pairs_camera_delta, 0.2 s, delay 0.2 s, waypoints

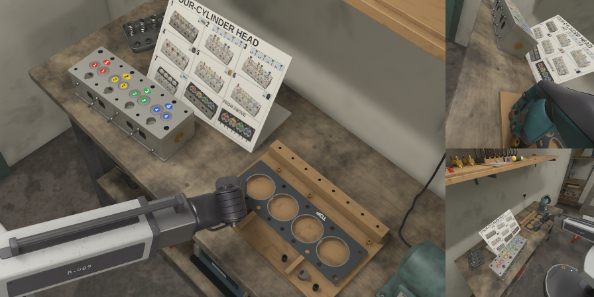R 13 147 1427, 11 57 81, -8 -81 58, 17, tips 15 30 122, 25 63 123, 7 62 123, -8 29 71, -16 31 61. Base. Camera 1274, 0 -58 -81

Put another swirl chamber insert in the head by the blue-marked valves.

position x=-4 y=-28 z=-21 rotation rx=+0.0 ry=+3.9 rz=+5.4 grip=-15 thumb thumb_x=+3 thumb_y=+14 thumb_z=-5 index index_x=-2 index_y=-9 index_z=-2 middle middle_x=-1 middle_y=-7 middle_z=-3 ring ring_x=+0 ring_y=-1 ring_z=-6 little little_x=+0 little_y=+1 little_z=-4 | base forward=+0 left=+0 turn_left=+0.0
